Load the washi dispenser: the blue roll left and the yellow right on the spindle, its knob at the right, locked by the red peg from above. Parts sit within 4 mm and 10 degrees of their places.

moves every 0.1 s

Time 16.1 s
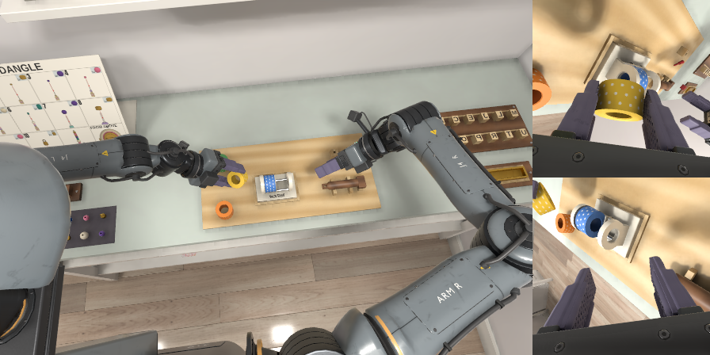C569 R538701334435576492563559550060e590618268 L478706331569572510565433537048e376613292

R525505501475531491500 L515496500527528501500e509501502
R525504501476531491500 L516496500527527501500e510501502
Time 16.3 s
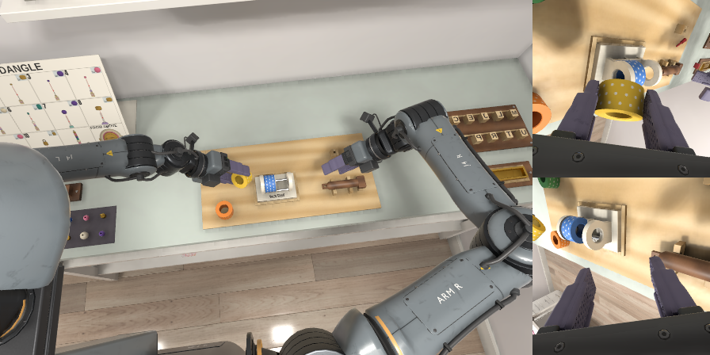C569 R544702334438578492576562522060e589618268 L482705331570571509570429508048e378613292

R526505501477532491500 L515496500528527501500e511500502
R526505501478533492500 L515497499528527501500e511501502
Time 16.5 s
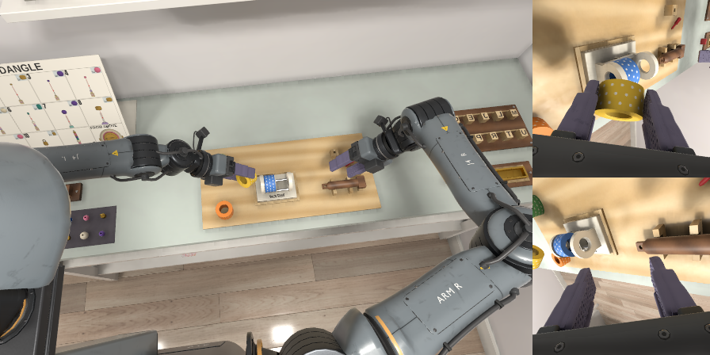C569 R550703334442581492581557491060e589618268 L485704331571569510570432478048e380613293

R526504501478533492500 L515497500528526501500e512501502
R526504500478533491500 L516496500529526501500e509500501
